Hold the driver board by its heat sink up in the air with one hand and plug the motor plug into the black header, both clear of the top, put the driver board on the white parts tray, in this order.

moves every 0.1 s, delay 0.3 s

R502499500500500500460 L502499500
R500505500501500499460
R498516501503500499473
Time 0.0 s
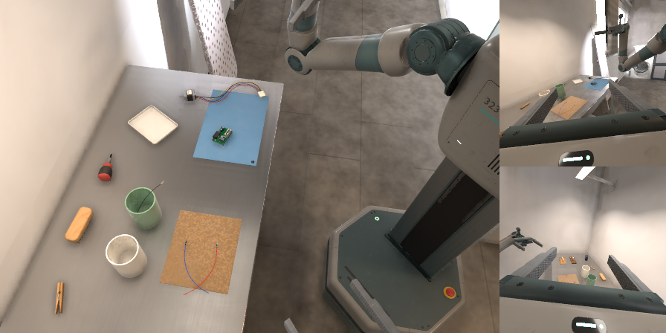C556 R507627431451507413413498549128e546706495 L533675299452507587587499549128e636713263

R493530502505500497500
R490544504507500496500
R487554505509500495500
R485561505510500494500
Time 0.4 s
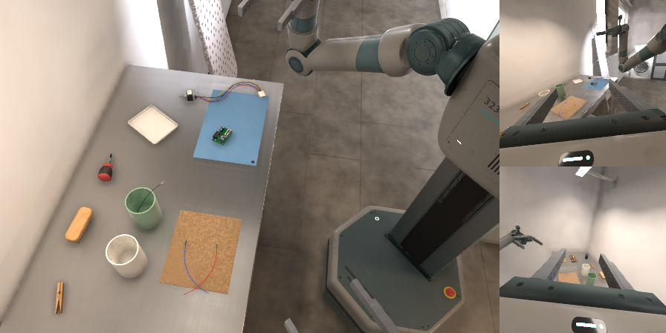C556 R506631432451510413413497549083e547708494 L533675299452507587587498549128e636713263

R484565506511500494500
R484567506511500493500
R484567506511500493500
R484567506511500493500
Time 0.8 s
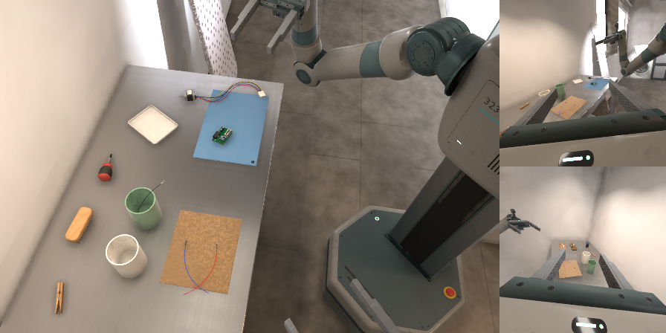C556 R500651433452522415412498548083e555718491 L533675299452507587587498549128e636713263

R484566506511500493500e532511510
R484566507511500494500e532507513
R485566508511500494500e527506510
R485566508511500494500e519507503
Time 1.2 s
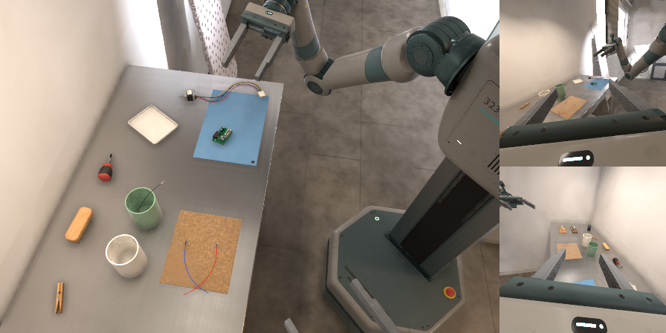C556 R494675435455536418412499548083e564725490 L533675299452507587587498549128e636713263

R484566507511500493500e514507500
R484566506512501493500e511505499
R485562506511501494500
R487556507510500495500
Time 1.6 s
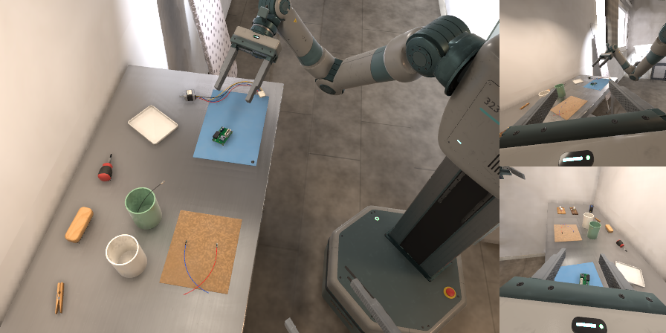C556 R488698438459549423412500547083e573727493 L533675299452507587587499549128e636713263

R490547506508500496500
R492538505507500496500
R495525503
hold
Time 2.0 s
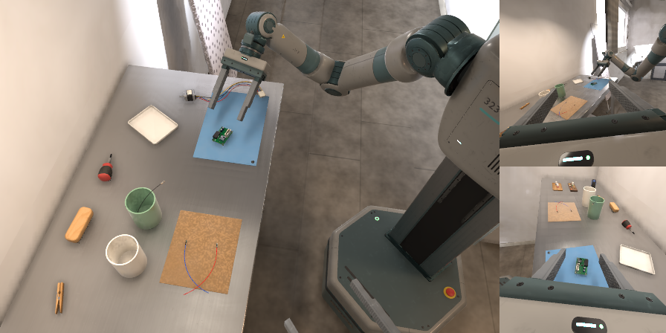C556 R483718440463560429412500547083e576728493 L533675299452507587587498549128e636713263

R500504501
R501500500501501500500
hold
hold
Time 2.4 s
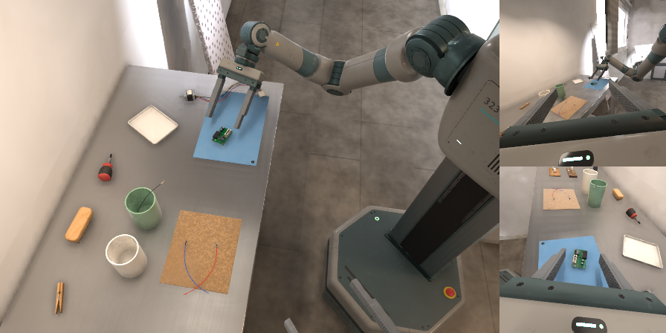C556 R481724441464564432412500547083e576728493 L533675299452507587587498549128e636713263

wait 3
R502497500
hold
hold
R502498500
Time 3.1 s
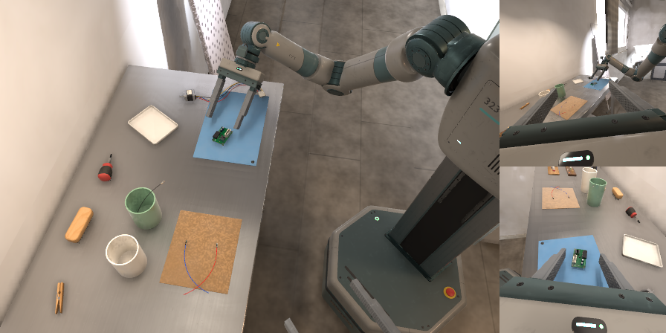C556 R481725441464564433412500547083e576728493 L533675299452507587587498549128e636713263

hold
hold
R504508498500499500466
R506517497e508508492
R506521497e510510491
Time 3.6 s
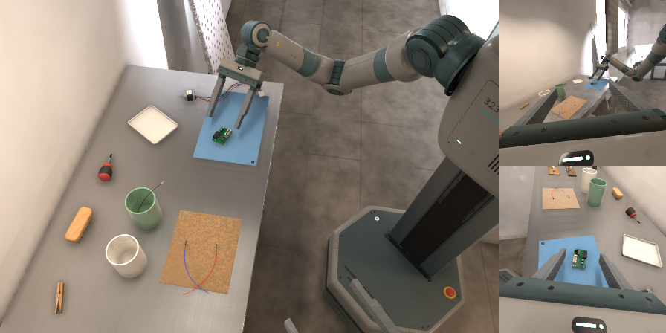C556 R481724441464564433412500547083e576728493 L533675299452507587587498549128e636713263

R504519498e509509492
R502516499e506506495
R502512500e504504496
R501507500
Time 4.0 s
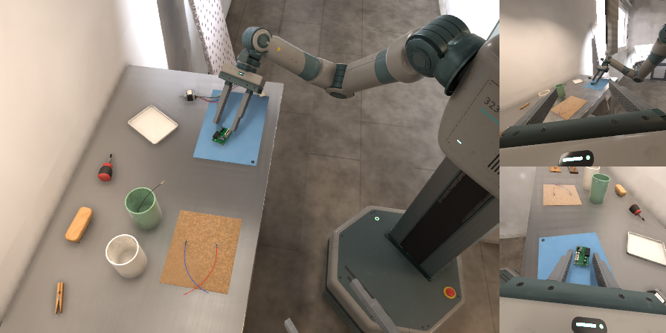C556 R483730440464564432412500547049e579731491 L533675299452507587587498549128e636713263

hold
hold
hold
hold
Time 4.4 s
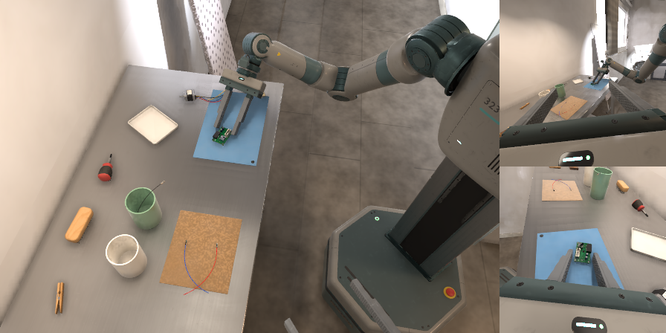C556 R483734440464564432412500547049e581732490 L533675299452507587587498549128e636713263

R502499500500500500460 L496501508499499498460
R502498500500500500460 L490504518498497496460
R502495500500500500461 L482507532497495493460
R501490500 L477509541496494491472
R501485500 L473511548496493489500
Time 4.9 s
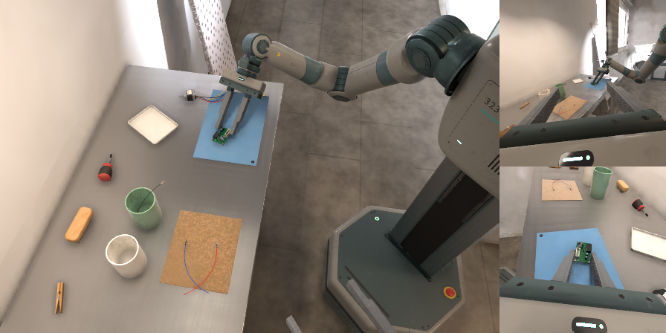C556 R483734440464564432412500547038e581732490 L532676301451509587587497550087e635713263

R501482498 L470512552495492488500e477498514
R501480494502499501500 L469513555495492488500
R500479488504499502500 L469513555495492488500
R500481480507498502500 L469513555495491488500
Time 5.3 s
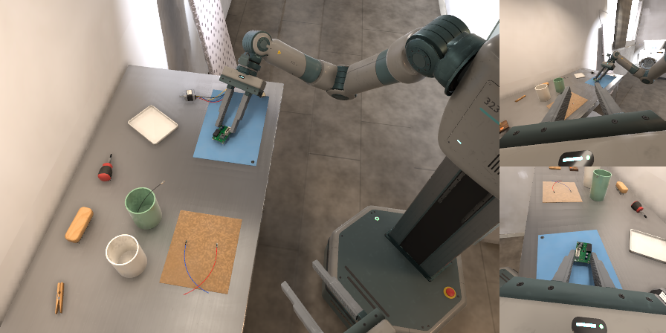C556 R483730440464564432412500547038e579731491 L522680317446519582582489556059e630713266

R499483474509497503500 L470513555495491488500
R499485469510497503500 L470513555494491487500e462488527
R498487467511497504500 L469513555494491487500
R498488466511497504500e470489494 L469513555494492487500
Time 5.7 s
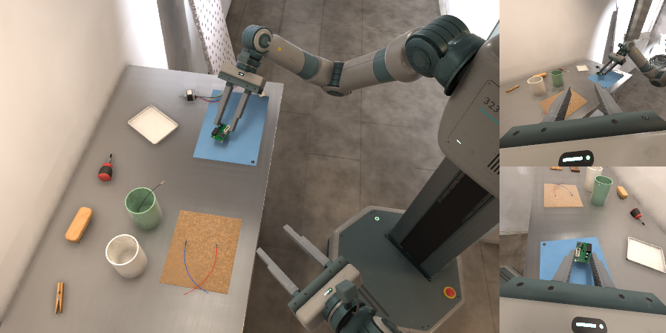C556 R482724434464568436411495545038e574728492 L511685336442532575574481565059e619710273

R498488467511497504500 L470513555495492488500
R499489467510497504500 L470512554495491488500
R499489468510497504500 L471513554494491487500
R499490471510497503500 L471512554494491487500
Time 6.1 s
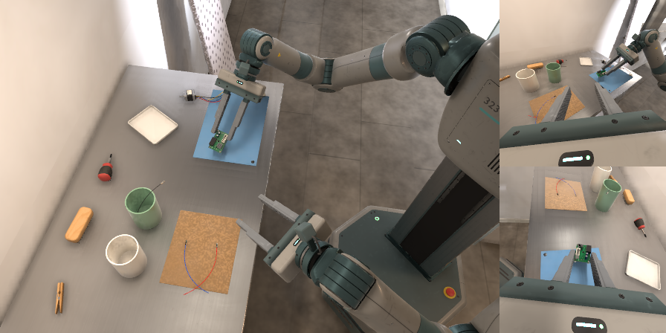C556 R481721423463575445410485541038e564724491 L500689355442546567564475572059e605705283

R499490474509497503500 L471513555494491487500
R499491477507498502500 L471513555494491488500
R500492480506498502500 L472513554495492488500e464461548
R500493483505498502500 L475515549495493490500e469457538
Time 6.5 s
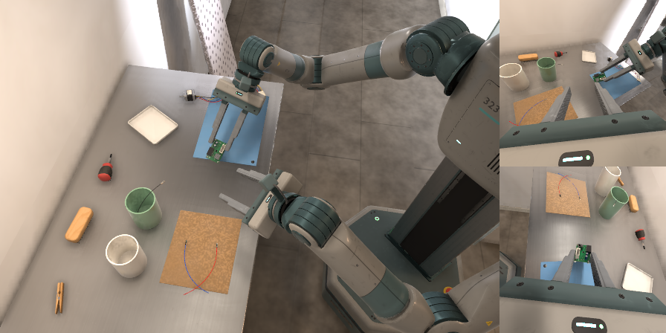C556 R480718413462580453409477535038e553718489 L489694373444559558552471580059e591697298

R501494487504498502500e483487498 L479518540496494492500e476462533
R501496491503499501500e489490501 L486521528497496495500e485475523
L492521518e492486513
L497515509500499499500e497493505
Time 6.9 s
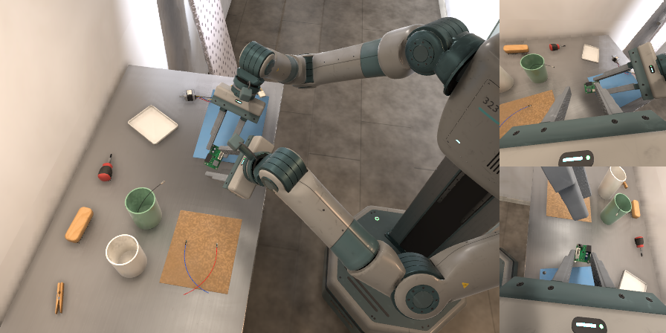C556 R480716407461582458409473532038e546715486 L479700391447569550541469586059e581684312

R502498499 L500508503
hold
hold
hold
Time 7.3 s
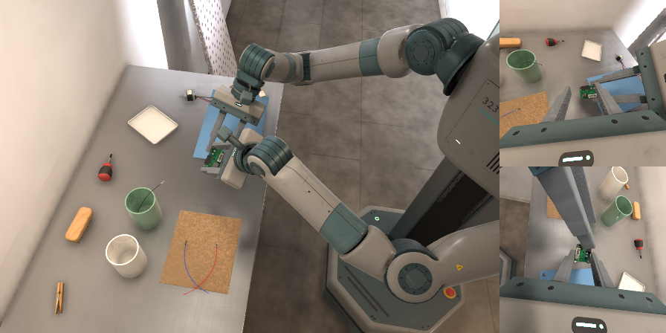C556 R480715406461582459409472531038e545713487 L477706395448571548539469587059e579681315

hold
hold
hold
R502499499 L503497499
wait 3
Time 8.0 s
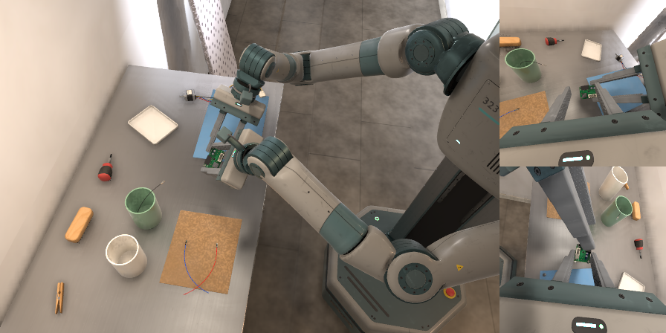C556 R480715406461582459409472531038e545713487 L477706395448571548539469587059e579681315

L501502501503501499460
L500506502506502499460
L499512503509503497463
L499515503511504497500
L499516505511504497500
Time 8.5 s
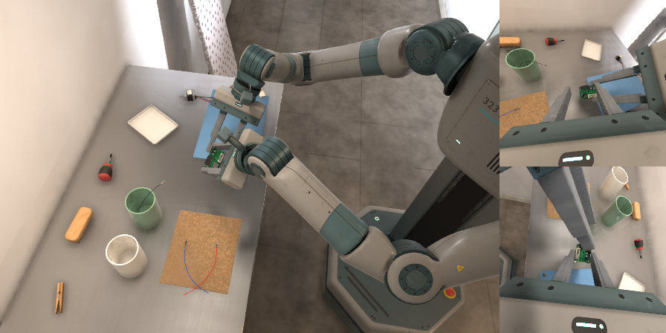C556 R480715405461582459409472531038e545713487 L477706396449570550539467586039e579682315

L499517506510503497500
L500515508507502498500
L500513508
L501510507
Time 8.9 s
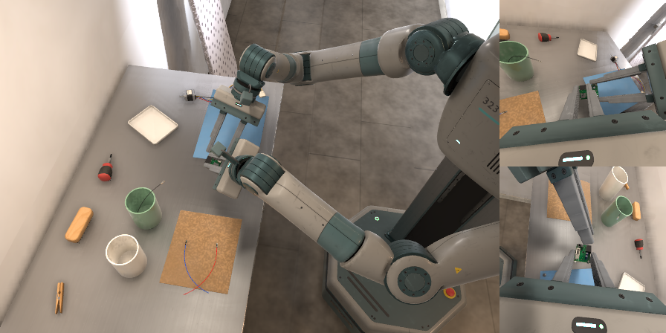C556 R480715405461582459409472531038e545713487 L476712397454565560541456580018e581687317

L501507505
L501504503
hold
hold
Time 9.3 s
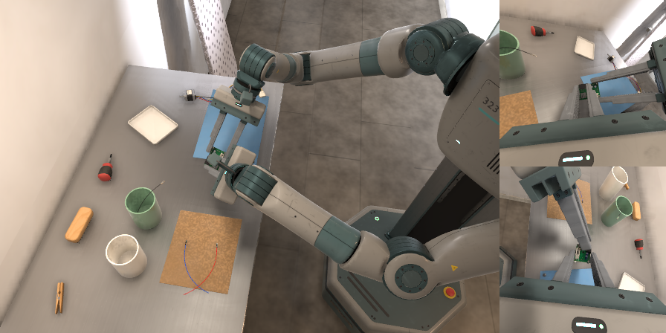C556 R480715405461582459409472531038e545713487 L475716400456563564542451577018e581689320

L502499500
hold
hold
L502499500500500500482
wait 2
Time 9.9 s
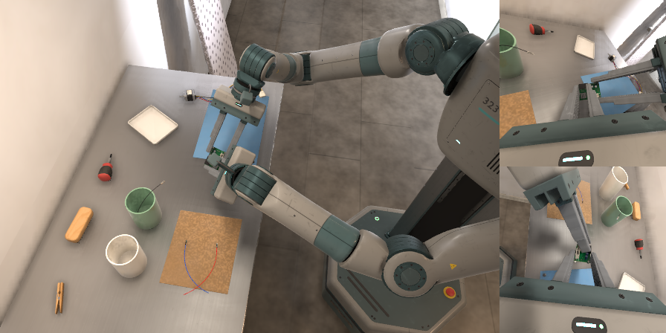C556 R480715405461582459409472531038e545713487 L475717400456563564542452577018e581689320

L502498500
hold
hold
R501499499500500501521
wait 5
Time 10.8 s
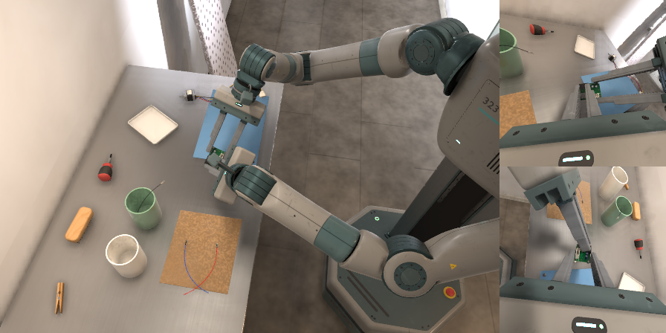C556 R480715405461582459409472531038e545713487 L475718400455563564542452577013e581689320

hold
hold
R503495502
R506490504e498492507
R509483508e496480518
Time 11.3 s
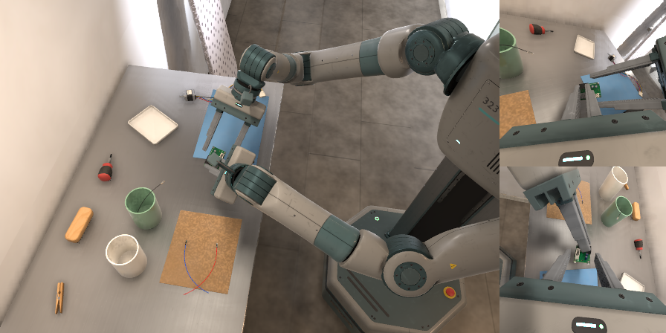C556 R480715405460582459409472531059e545713487 L475717400456563564542452577013e581689320

R512476511e496474523
R514473513
R513474512e497478517
R510481508e498482514
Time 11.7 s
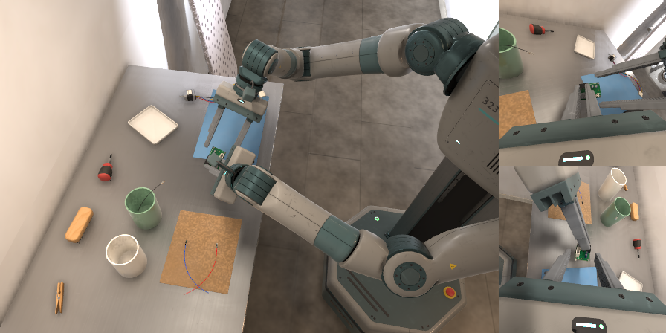C556 R482711408460582459409471531059e544708492 L475718400456563564542452577013e581689320

R506489504e498487510
hold
hold
hold
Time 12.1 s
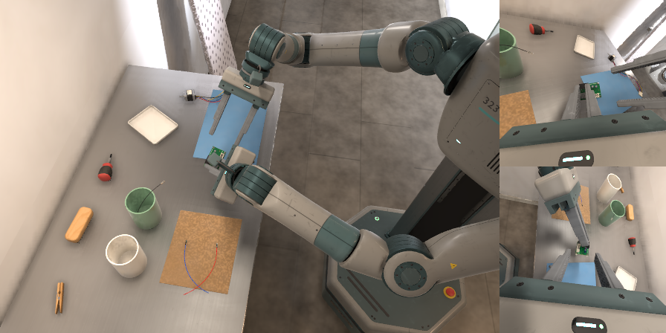C556 R485704411460582459409472531059e543702497 L475717400456563564542452577013e581689320

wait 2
R505501508498497499500
R508504517496495498500
R512508530493491496500
R516511539491488495500
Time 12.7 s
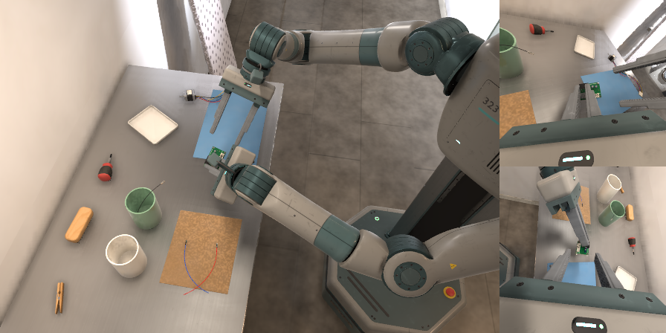C556 R485704411460582459409472531059e544701498 L475717400456563564542452577013e581689320

R519513547490486494500
R521515551489485494500
R522515553488484494500e544511517
R522515554488483494500e539502520
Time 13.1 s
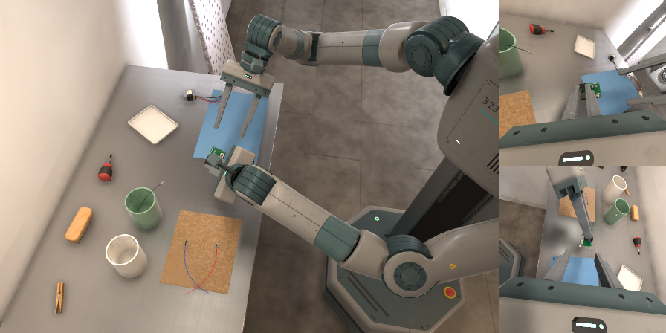C556 R489707421470580448405479522059e558709503 L475717400456563564542452577013e581689320

R522515555488483494500e534489526
R523515555488483494500e528480528
R523514555488483493500e524469533
R523513555488483493500e517460534
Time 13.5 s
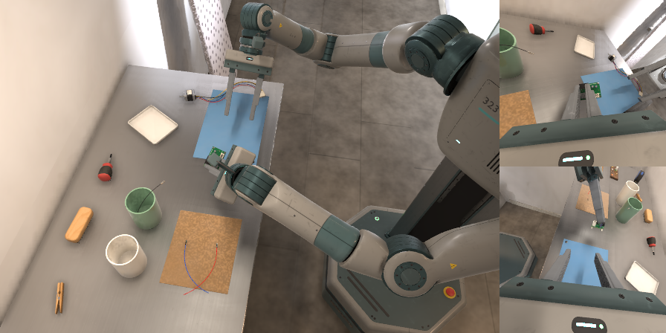C556 R496713439487573433401488506059e572711509 L475717400456563564542452577013e581689320

R522513556488484493500e509453533
R521512555489484494500e500451528
R520511551490485495500e493453522
R518510545491487495500e487457516
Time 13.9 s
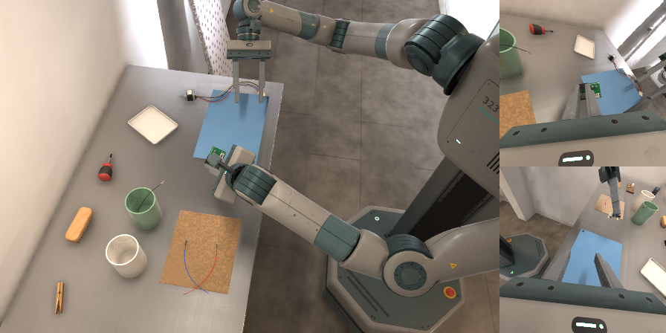C556 R503718459507562422401495487059e580700521 L475717400456563564542452577013e581689320

R515508536493489496500e484470508
R512506528495492497500e483478504
R508503517497495498500e487487501
Re492491501
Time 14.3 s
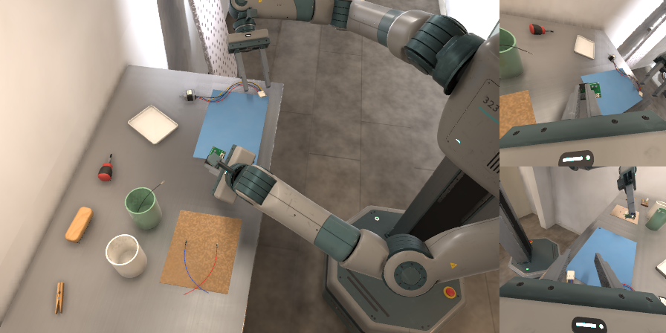C556 R509722476525550417404499471059e577686527 L475717400456563564542452577013e581689320

hold
hold
R502499500
hold
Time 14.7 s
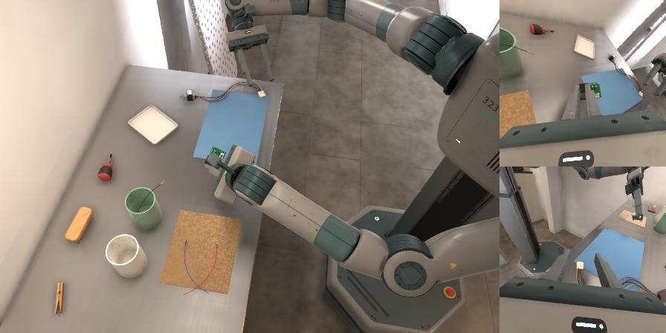C556 R511724482530546417406500466059e575682528 L475718400456563564542452577013e581689320

hold
R502509500500500500470
R502519499
R502523499500499501500
R501521499
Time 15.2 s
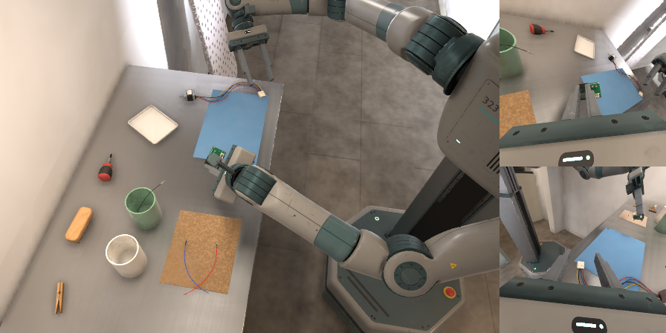C556 R511724482531547417406500466048e575682527 L475717400456563564542452577013e581689320

R501517500e493501497
R502513500501500500500e494497499
R502507500e495495500
hold
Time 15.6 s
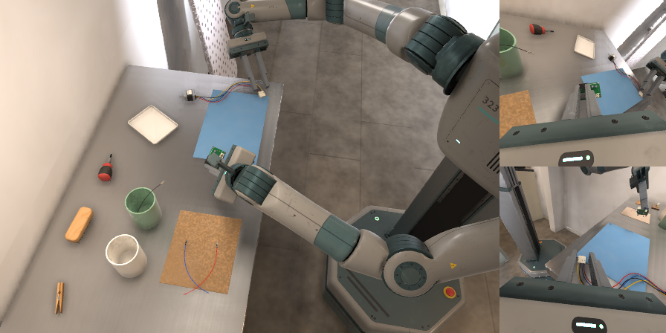C556 R511732482531547417406500465029e574685526 L475718400456563564542452577013e581689320

hold
hold
hold
R501500500500500500470
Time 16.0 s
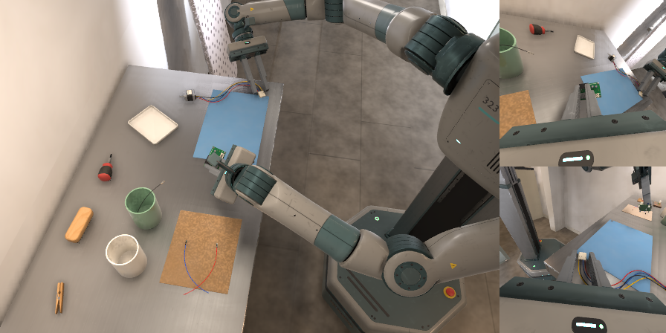C556 R511734482531547417406500465029e573683526 L475717400456563564542452577013e581689320

hold
hold
R502499500
R502495500 L503498502500501502500
R502488500 L505498505498502504500
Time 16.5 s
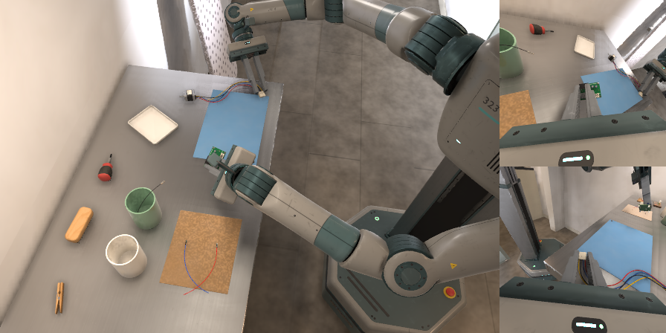C556 R511734482531547417406500465019e573683526 L475717400456563564542452577013e581689320

R500478496501500502500 L508498510497504508500
R498470490503499504500 L511498514495505512500
R494468482506498508500 L514498518494507515500
R489472473509497511500 L515497521493508517500
